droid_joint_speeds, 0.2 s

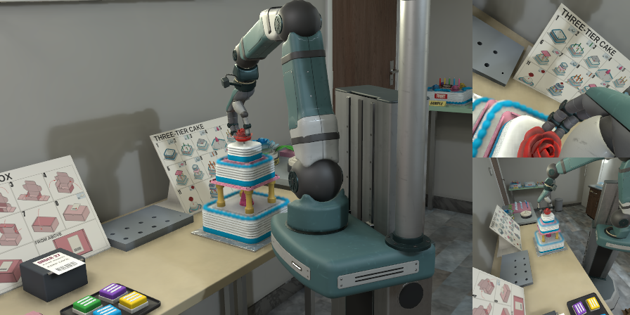R joints 90 7 103 50 -12, 70 -471 1066, -13 27 -95, 17 -94 -29, 44, tips 15 17 124, 24 76 125, 6 76 125. Torso joints 570. Base. Camera 574 1073 1413, -29 -92 -25, -95 31 -5

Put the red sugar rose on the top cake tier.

[-0.02, 0.03, 0.03, -0.06, 0.02, 0.70, 0.000, 0.000, 0.000, 0.000, 0.000, 0.000, 0.000, 0.000, 0.000, 0.000, 0.000, 0.000, 0.00]
